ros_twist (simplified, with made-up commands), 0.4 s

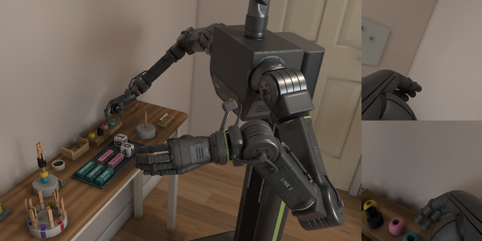R 413 -484 59, 34 58 -74, 86 -51 -1, 33, tips 12 17 104, 20 62 105, 5 62 105, -8 34 56, -18 32 50. L 452 347 450, 54 -76 -37, -84 -51 -17, 81, tips 13 10 103, 18 -89 104, 3 -89 105, -11 -90 102, -24 -88 86. Base. Camera 614 921 853, -30 -81 -49, -95 32 5

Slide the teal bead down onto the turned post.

right_twist: {linear: {x: 0.009, y: 0.017, z: -0.034}, angular: {x: 0.00, y: 0.00, z: 0.00}}
right_gripper: {position: 0.033}
right_thumb: {thumb_x: 0.000, thumb_y: 0.000, thumb_z: 0.000}
right_index: {index_x: 0.000, index_y: 0.000, index_z: 0.000}
right_middle: {middle_x: 0.000, middle_y: 0.000, middle_z: 0.000}
right_ring: {ring_x: 0.000, ring_y: 0.000, ring_z: 0.000}
right_little: {little_x: 0.000, little_y: 0.000, little_z: 0.000}
left_twist: {linear: {x: 0.000, y: 0.000, z: 0.000}, angular: {x: 0.00, y: 0.00, z: 0.00}}
left_gripper: {position: 0.081}
left_thumb: {thumb_x: 0.000, thumb_y: 0.000, thumb_z: 0.000}
left_index: {index_x: 0.000, index_y: 0.000, index_z: 0.000}
left_middle: {middle_x: 0.000, middle_y: 0.000, middle_z: 0.000}
left_ring: {ring_x: 0.000, ring_y: 0.000, ring_z: 0.000}
left_little: {little_x: 0.000, little_y: 0.000, little_z: 0.000}
cmd_vel: {linear: {x: 0.000, y: 0.000}, angular: {z: 0.000}}
